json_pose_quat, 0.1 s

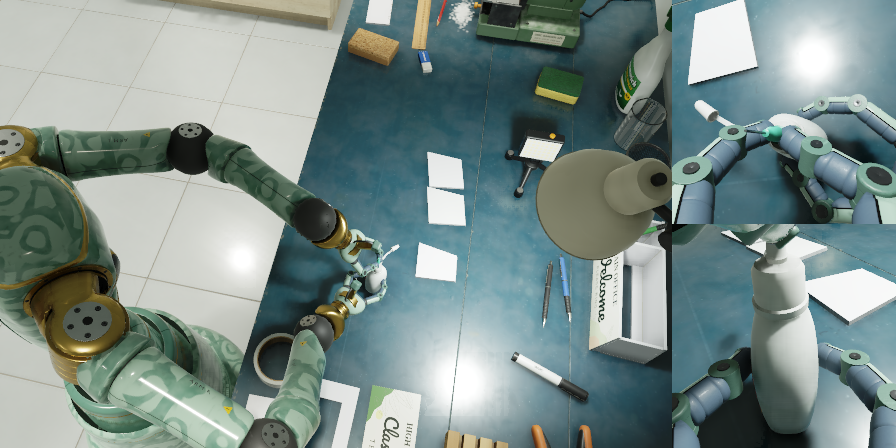R 492 -215 42, 92 28 -27, 29 -96 0, 23, tips 0 -17 96, 0 17 97. L 494 -215 97, 48 -37 -79, -80 -55 -23, 0, tips 0 3 92, 0 -9 96. Camera 200 -547 991, 27 42 -87, 84 -54 0
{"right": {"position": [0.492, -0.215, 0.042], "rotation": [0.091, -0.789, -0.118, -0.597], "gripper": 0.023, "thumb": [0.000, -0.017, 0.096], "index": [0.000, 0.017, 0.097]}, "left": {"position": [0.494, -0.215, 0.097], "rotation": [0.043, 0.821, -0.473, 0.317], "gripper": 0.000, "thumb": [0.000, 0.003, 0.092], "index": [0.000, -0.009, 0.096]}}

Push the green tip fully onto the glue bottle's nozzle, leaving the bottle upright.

{"right": {"position": [0.492, -0.215, 0.041], "gripper": 0.008, "thumb": [0.000, -0.004, 0.091], "index": [0.000, -0.003, 0.088]}, "left": {"position": [0.495, -0.214, 0.090], "rotation": [0.023, 0.815, -0.478, 0.326], "thumb": [0.000, -0.017, 0.078], "index": [0.000, 0.029, 0.055]}}
